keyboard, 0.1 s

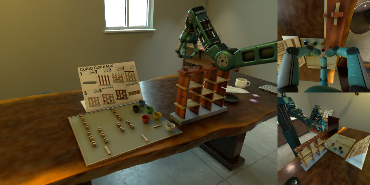R 258 232 1027, -6 100 5, -2 5 -100, 14, tips 0 -18 134, 12 7 133, -12 7 133. Base. Camera 605, 1 39 92, 100 -2 0

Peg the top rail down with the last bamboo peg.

> a21 f9 s9 z3 thumb 0 -1 -1 index -1 -1 -2 middle 1 0 -2
